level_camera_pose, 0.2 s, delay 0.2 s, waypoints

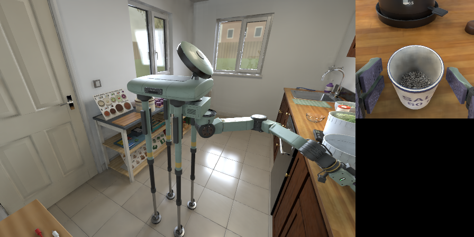R 746 513 401, 69 50 -52, -60 0 -80, 86. Base. Camera 1467, 0 41 91, 100 1 0
R686628350569550448440500420086 B500500500

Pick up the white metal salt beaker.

R686628350569550448440500420046
